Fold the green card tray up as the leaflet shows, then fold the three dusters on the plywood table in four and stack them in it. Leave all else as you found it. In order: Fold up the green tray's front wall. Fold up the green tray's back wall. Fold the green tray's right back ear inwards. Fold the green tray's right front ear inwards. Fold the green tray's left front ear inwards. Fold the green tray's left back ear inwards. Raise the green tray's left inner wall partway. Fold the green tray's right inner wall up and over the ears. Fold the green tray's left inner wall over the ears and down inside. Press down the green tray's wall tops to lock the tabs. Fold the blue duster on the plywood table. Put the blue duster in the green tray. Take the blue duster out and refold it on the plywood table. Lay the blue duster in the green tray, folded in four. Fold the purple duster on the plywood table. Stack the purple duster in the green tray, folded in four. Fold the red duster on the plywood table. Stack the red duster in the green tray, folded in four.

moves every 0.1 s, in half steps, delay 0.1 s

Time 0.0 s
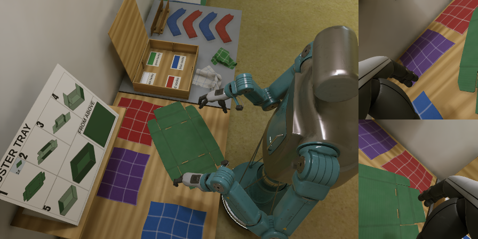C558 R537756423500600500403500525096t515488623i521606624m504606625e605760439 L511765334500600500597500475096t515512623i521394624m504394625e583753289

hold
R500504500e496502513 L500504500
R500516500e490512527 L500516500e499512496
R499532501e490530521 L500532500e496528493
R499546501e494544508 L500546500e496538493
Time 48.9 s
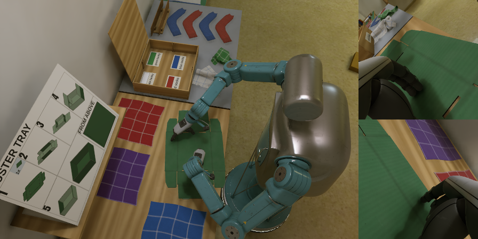C558 R503808414508600503405508469072t516488623i515606624m506544574e567754478 L523808376500600500479500402056t514488624i521417625m504417625e554777297

Li501498501
hold
Ri501496501 L501504499t503504500i501500500
Li500501499
Lt503504500
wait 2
Ri500495501
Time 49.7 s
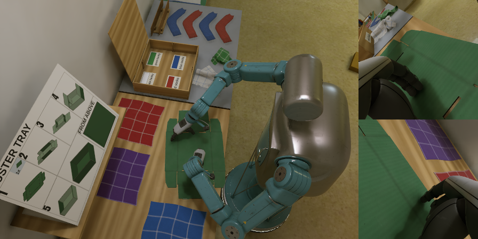C558 R503808414508600503405508470072t516488623i516605623m506544574e567754478 L523808376500600500479500402058t516490624i522417625m504417625e554777297

Ri500494501
Ri500493502
Ri500492502 Lt501501500
Ri500491503
Ri500489503 Lt501500500
Ri501489503
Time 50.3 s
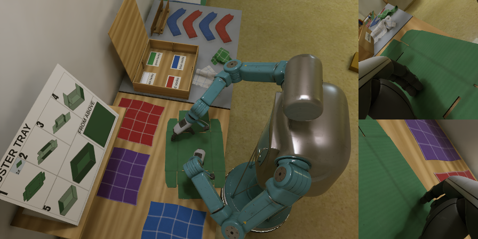C558 R502808413507600503405508469071t516488623i515602624m506544574e567754478 L523808376500600500479500402058t516491625i522417625m504417625e554777297

Ri501489502 Lt501500500
R501506501500502497500i501490502 Lt500499500
hold
hold
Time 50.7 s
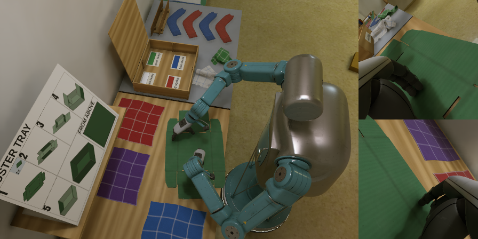C558 R502807413507600502405507470068t516487623i516598626m506544574e567754478 L523808376500600500479500402058t516490624i522417625m504417625e554777297

Lt500499500
hold
Lt499499500
hold
hold
Lt499498500
hold
hold
hold
Lm500500501
Ri500492501
Lm499500501
Lt499498500
hold
Lt499497500m500499500
hold
hold
Lm500499500
Lt500498500
hold
hold
hold
Lm500499501
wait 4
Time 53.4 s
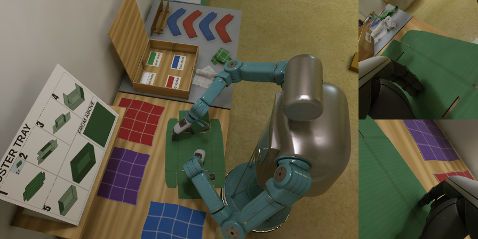C558 R502807413507600502405507470068t516487623i515596626m506544574e567754478 L523808376500600501479501402056t515489624i522417625m504417625e555777297

hold
hold
Lm499498500
hold
hold
Lt500499500
hold
hold
hold
Lm500499501
hold
hold
Lm501499500
hold
Lt501500500
hold
Lt500501500
hold
hold
hold
Lm500499500
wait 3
Lm499499501
hold
Lm499500501
hold
hold
Ri501494501 Lm500499500
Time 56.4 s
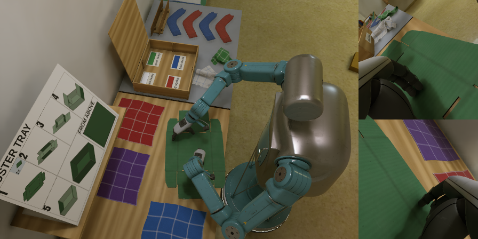C558 R502807413507600502405507470068t516487623i516596626m506544574e567754478 L523808376500600501479501402057t515489624i522417625m504417625e555777297

hold
R501502501
R500498503
R494492506i501494501
R489488509501502499500i500497501
R489488506i499508499
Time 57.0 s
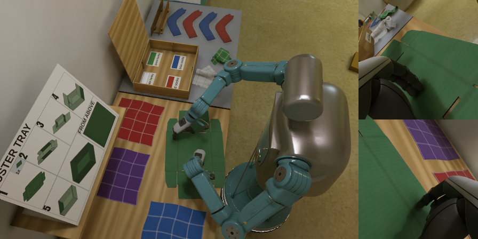C558 R502806414508600502405508471065t516487623i517590627m506544574e567753478 L523808376500600500479501402057t515489624i522417625m504417625e555777297

Ri499514497
Ri499513497
hold
Ri500503499
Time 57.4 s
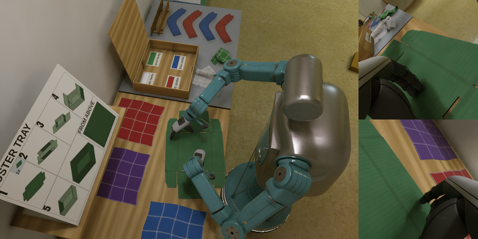C558 R501805415508600503405509471072t516487623i515604624m506544574e566752478 L523808376500600500479501402057t515489624i522417625m504417625e555777297

hold
hold
hold
R484502504499504499500t500506502i500498501
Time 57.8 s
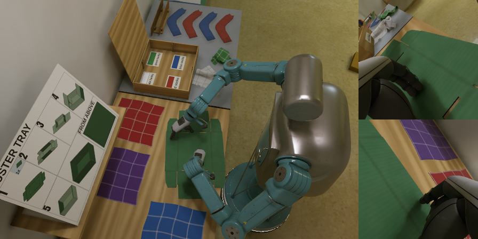C558 R501805415508600503405509471071t516488623i516603625m506544574e566752478 L523808376500600500479501402057t515489624i522417625m504417625e555777297

R466502509500508497500t499513502i499492501
R459500510501508499500t500516500i500488500
R462500510501508499500t500513497i500489497
R466502509500508497500t500510492i500491491
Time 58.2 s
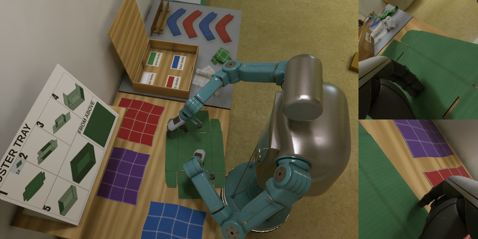C558 R495805417510599503403510476051t515502624i515592626m506544574e564752475 L523808376500600500479501402057t515489624i522417625m504417625e555777297

R470502507500508497500t500511485i500489484
R475502506501508499500t500510485i500489485
R477502506501508499500t500507493i500495496
R480502506500508497500t500505498i501497500m500500499
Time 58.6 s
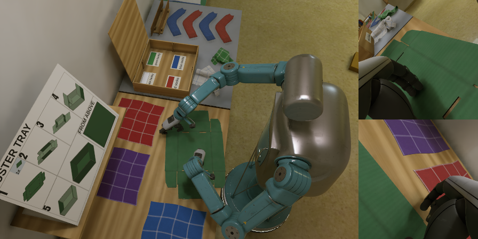C558 R489805418512599502402512482031t516515609i516577609m506544574e562751471 L523808376500600500479500402057t515489624i522417625m504417625e555777297

R483504506500506497500t500500498i500500498m501500500
R486506503501506499500t501502497i501499496m500500501
R490510501i500499497m500500501
R493518501500502500500t501506498i501495498m500500499
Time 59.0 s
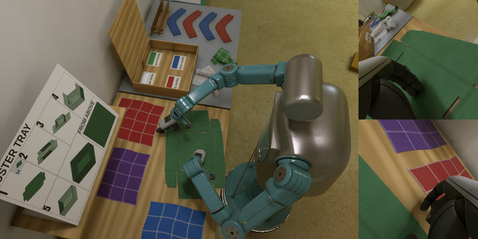C558 R486806419514599502402514486028t516517607i516576608m507544574e560750467 L523808376500600500479501402057t515489624i522417625m504417625e555777297

R496524501t499500500i500499500m500500499
R499522501t500499500
R500516500m500500501
R500512500
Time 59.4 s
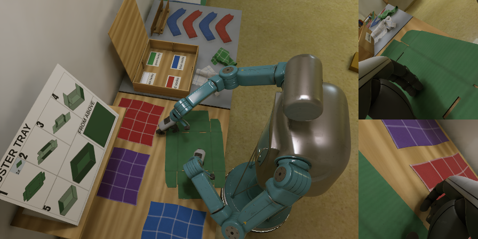C558 R485810419514599502402514487025t516519606i516575607m506544574e560751465 L523808376500600500479501402057t515489624i522417625m504417625e555777297

R500510500
R500508500
Lt501501501
hold
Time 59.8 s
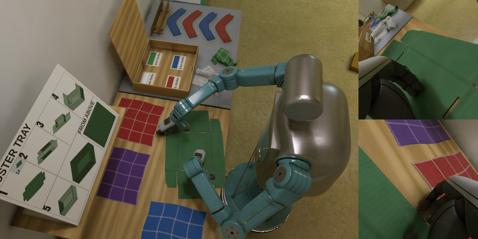C558 R485812419514599502402514487026t517519606i516575607m506544575e560752465 L523808376500600500479501402057t515489624i522417625m504417625e555777297

hold
hold
R500502500e499494504 L500504500t500501500
R503504500 L500502500
R507504501 Lm500501500
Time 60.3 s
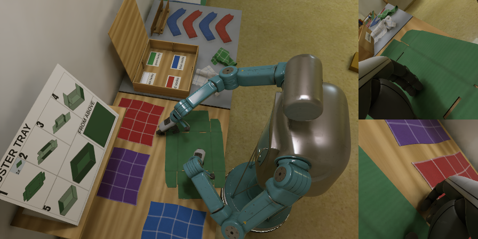C558 R485812419514599502402514487026t517519606i516575607m506544575e560752465 L523808376500600500479500402057t515489625i522417625m504417625e554777297

R511504500 Lt500501499
R514504503500502500500 L501502499
R516504504500504500500
R516504507501506499500i500501501 L504502499
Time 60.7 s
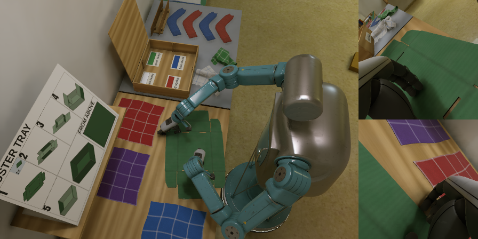C558 R487812419513599501402513488026t517519606i516575607m506544575e561752467 L523808376500600500479500402058t515490624i522417625m504417625e554777297

R516504507501506499500 Lt500499500
R517504508501506499500i500500501 L504502499
R518504510500506497500 L504502499m500499500
R520504511500508497500 L504502499
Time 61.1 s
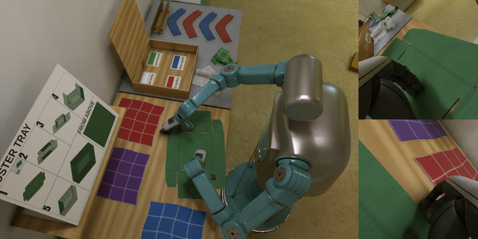C558 R490812421513599501401513492026t517519606i516576608m506544575e563753470 L524808376500600501479501402057t515490624i522417625m504417625e555777297

R520504511500508500500 L506502500
R521504510500508500500i500499500
R521504510500508497500 L506502500
R520504508500508497500i500498500 L506502500
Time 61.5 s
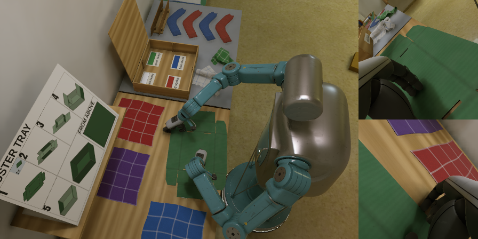C558 R494812423513599500401513497026t517519606i516576608m506544575e565754473 L525808376500600500479500402057t515489624i522417625m504417625e555777296

R517504508501508499500 L506502500
R517504508500508500500
R516504507500508500500 L503502500
R516504507501506499500 L504502501
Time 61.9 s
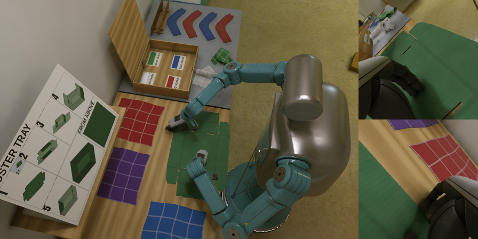C558 R497812424513599499401513503026t517519606i516575607m506544575e567755476 L526808375500600500479500402057t515489624i522417625m504417625e556777296

R513504504500504497500
R508504503 L503502500
Lm500500501
hold
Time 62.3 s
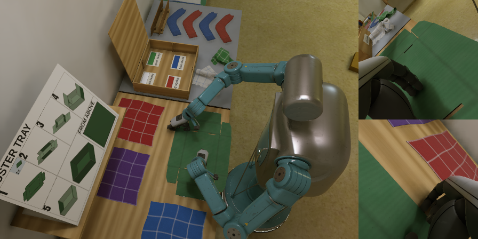C558 R499812425513599499401513506026t517519606i516575607m506544575e568756477 L527808376500600500479500402057t515489624i522417625m504417625e556777296

Ri499500501
hold
L500504500
L500510500
R503506500 L500512500
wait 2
R500502500500500500500 L500500500500500500500
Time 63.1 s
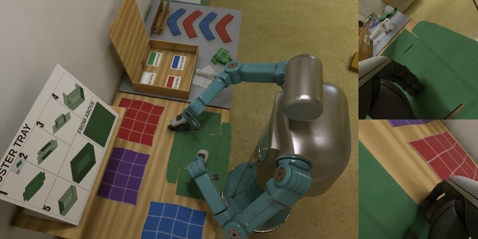C558 R499812425513599499401513506026t517519606i516575608m506544575e568756477 L527808376500600501479501402057t515490624i522417625m504418625e556778296

Lm500499500
L499502501
R500500500
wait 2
R500504500 L500504500
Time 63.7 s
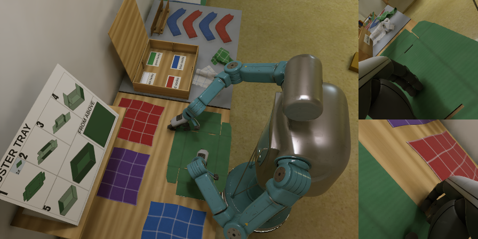C558 R499812425513599499401513506026t517519606i516575608m506544575e568756477 L527808376500600501479501402057t515489624i522417625m504417625e556778296

R500506500 L500508500
L499510499
R503506500i500501500 L499514499
R504506499
R507506499 Lt499500501
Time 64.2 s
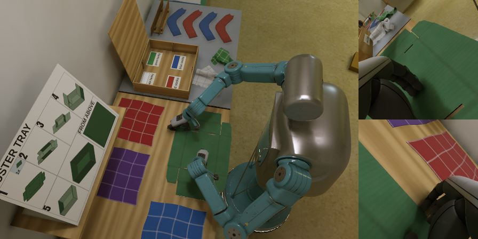C558 R499812425513599499401513506026t517519606i516576607m506544575e568756477 L527808376499600501479501402057t515489624i522417625m504417625e556778296

hold
R504504499 Li499500501
R504502499i500498501 Lm500499501
R504500499i500497501
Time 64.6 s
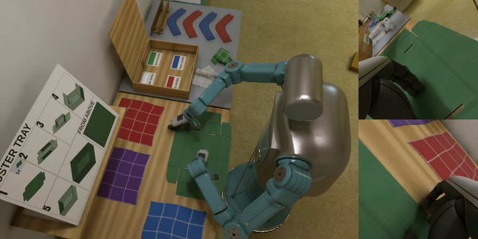C558 R500812425513599499401513506027t517519606i516577607m506544575e568756478 L527808376499600500479500402057t515489625i521417625m504417625e556777296

R504498499
R503496500i500495500 Li500499500
R503494500
R501492499i501494499
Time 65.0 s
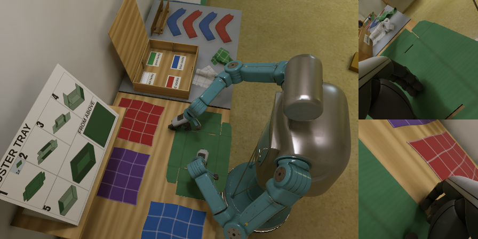C558 R501811425513599499401513506027t517519606i516578609m506544575e568756478 L527808376500600501479501402057t515489625i521418626m505417625e556778296

R503490497i501494498
R503486497i501494498 Lt499500499i500499499m499498500
Ri501494498
Ri500501500
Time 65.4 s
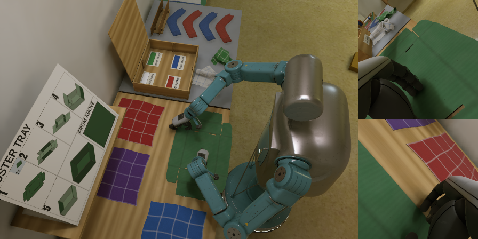C558 R501809424513599499401513506025t517519606i517572607m506544575e568755478 L527808376500600501479501402057t515489624i521417625m505417625e556778296

R499500501i500503500 L499514499
Lm499499501
hold
Lt499500501i499500501
Li500500501
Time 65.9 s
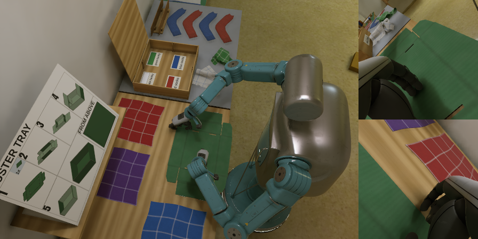C558 R501809424513599499401513506026t517519606i517575607m506544575e568755479 L527808376500600501479501402057t515490624i521417625m504417625e556778296

R497502500
hold
hold
R518492493501498507500 L497502500
R538482484501496516500 L494492500
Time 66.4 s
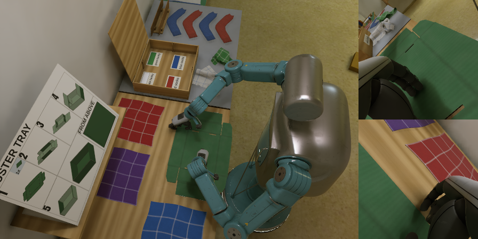C558 R501809424513599499401513505026t517519606i517575607m506544575e568755479 L527808376500600501479501402057t515489625i521417626m504417625e556778296

R549482482501496518500 L493484501
R549488482501496518500 L490482501m500501500
R549496479500494517500e523512517 L479486504500498500500t501500500
R549500479499494516500e521512516 L465488507500496500500
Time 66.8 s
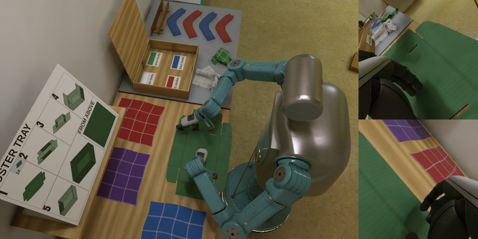C558 R511806420499600500400499502026t517519606i517575607m506544575e573758483 L525805376500600501479501402058t514490625i521417626m504416626e555777296

R549502479499494516500 L455490509500496500500
R548502477500492517500 L446494509500496500500
R547502476500492517500 L441496509500496500500
R547502476499494516500 L441496511500496500500
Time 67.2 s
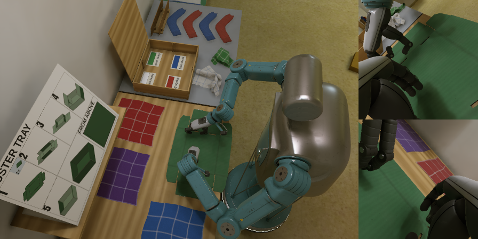C558 R521805416486599499401486497026t517519606i517575607m506544575e578761485 L515803378500600501482501402058t515490625i521417626m504417626e550775300

R548504474499494516500 L445498510
R548504472500492517500e518522496 L449502509
R547504470499492518500e516522493 L451506507
R545506469497492517500e518524490 L451508507
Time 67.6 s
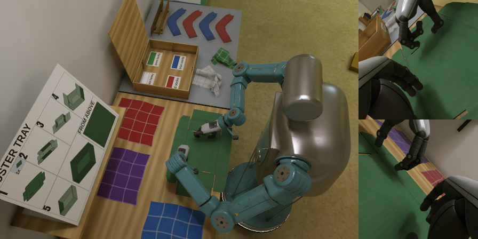C558 R530806410474597498404474492026t517519606i517575607m506544575e582766485 L503803380501600501483501401058t515490625i521417626m504417626e544772306

R547508470499494516500e520528486 L451510507
R544506470499494516500e518526484 L456508507
R528504480499496510500 L473506504
hold
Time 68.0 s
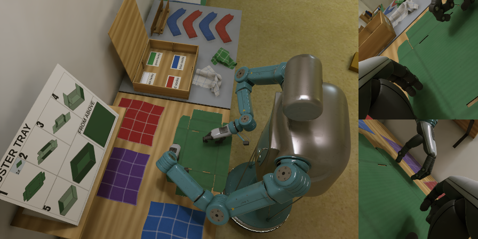C558 R539807403464593495408463488026t517519606i517575607m506544575e586772483 L494805382501600501483501401058t515490625i521417626m504417626e539769313

hold
L500500500
hold
L497500500
L494500500 B498500500
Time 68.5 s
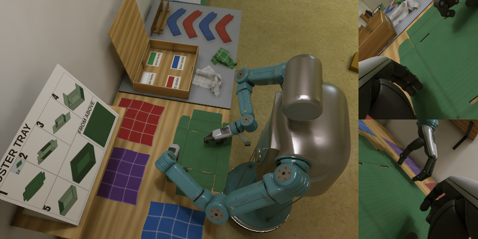C558 R540807403463593495408463488026t517519606i517575607m506544575e587772482 L493805382500600501483501401058t515490625i521417626m504417626e539769313

L492500503 B495500500
L487500504 B493500500
L484500504 B492500500
L480500506 B490500500
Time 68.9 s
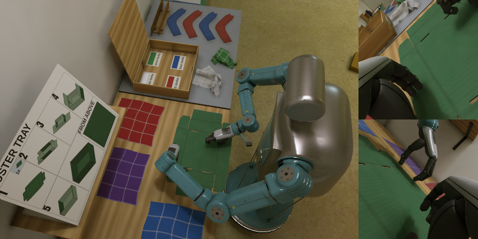C558 R542807402463593495408463488026t517519606i517575607m506544575e588772482 L493805382500600501483501401058t515490625i521417626m504417626e539768314

L476500507 B488500500
L475500506 B486500500
L473500507 B486500500
L470500507 B485500500
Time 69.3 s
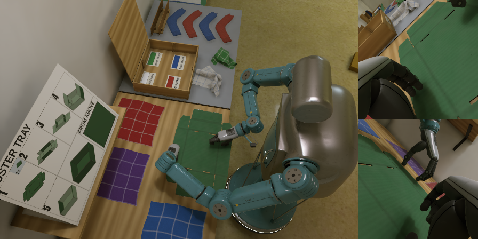C558 R547807401463593495408463488026t517519606i517575607m506544575e593772480 L493805381501600501483501401058t515490625i521417626m504417626e542766317

L469500509 B485500500
L470500507 B485500500
L470500507 B485500501
L470500507 B486500501
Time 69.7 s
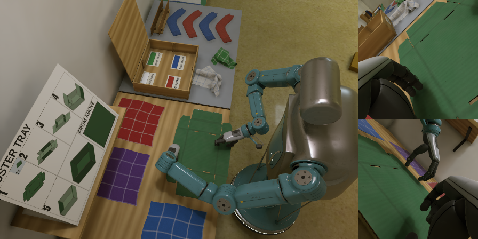C558 R554807399463593495408463488026t517519606i517575607m506544575e600772479 L493805382501600501483501401058t515490625i521417626m504417626e545762321

L473500507 B487500500
L476500507 B488500500
L480500506 B489500500
L483498503 B491500500
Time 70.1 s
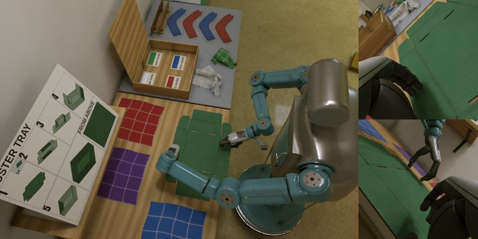C558 R559807398463593495408463488026t517519606i517575607m506544575e605772477 L493805381501600501483501401058t515490625i521417626m504417626e548756325

L486500503 B493500500
L489500503 B496500500
B498500500
hold
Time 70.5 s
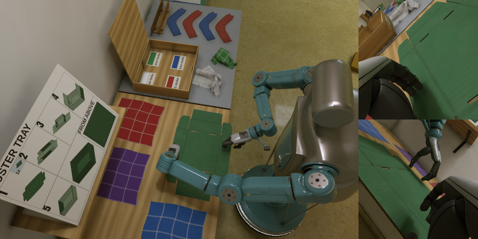C558 R562807397463593495408463488026t517519606i517575607m506544575e609772476 L493805381500600501484501401058t515490625i521417626m504417626e549753328

hold
R501508501499500507500 L500506500
R501514501499500513500 L500512500
R501518501497500514500 L500514500
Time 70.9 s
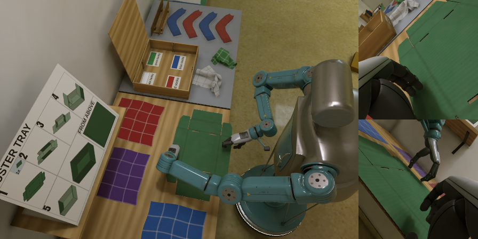C558 R562807397461592495409461488026t517519606i517575607m506544575e609773476 L493806381500600501484501401058t515490625i521417626m504417626e549752328

R501520501499500513500 L500512500
R501522501500500508500 L500508500
R500522500 L500506500
R496516501 L500508500
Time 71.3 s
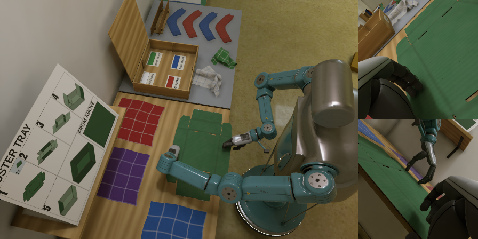C558 R562811398454588494412453488026t517519606i517575607m506544575e613775477 L493808381500600501483501401058t515490625i521417626m504417626e549753329

R492510500 L500510500m501500500
R486504503
R480502503
R479500504e487490504 Lt499498500m500499500
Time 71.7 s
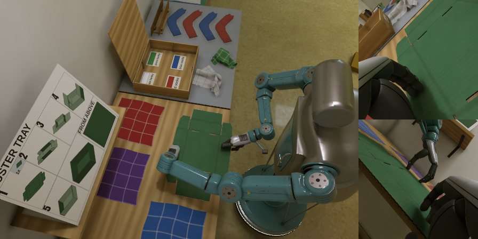C558 R560814398453588494413453489026t517519606i517575607m506544575e613775476 L493808382500600501484501401058t516490625i521417626m504418625e549752330

R479498504
R480496503
R484492501 Lt499498499
R490486501 Li500501499
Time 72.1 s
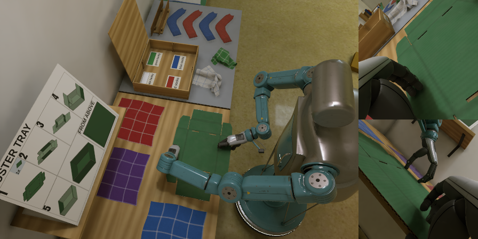C558 R556813399453588494412453488026t517519606i517575607m506544575e611774477 L493808382500600500484500401058t516490625i521417626m504417625e549752330

R496482501 Lt498497499
R499480501 Lm500499500
R500482500
R500490500 Lt499498500
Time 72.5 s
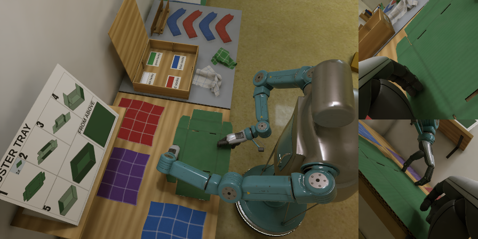C558 R555809399453588494413453488026t517518606i517575607m506544575e610773477 L493808381500600501484501401057t515490624i521418625m504417625e549752329

R500496500 Lt499498501i500499501
hold
Rt500500501
hold
R497494500 L501510499
